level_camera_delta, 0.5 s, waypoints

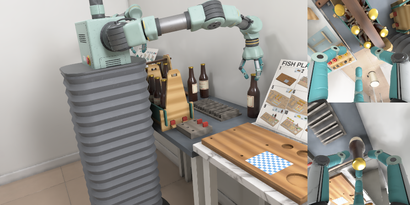R 456 324 1221, 7 100 4, 87 -5 -49, 47, tips 0 -32 146, 28 16 147, -27 16 147. L -107 190 1664, 1 100 -2, 44 -3 -90, 63, tips 0 39 147, 34 -20 147, -34 -20 147. Base. Camera 538, -4 31 95, 99 11 0

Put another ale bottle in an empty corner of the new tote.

R500500500500500500490t500505500i495497500m505497500 L500500500500500500499t500501500i500499500m499500500 B500500500
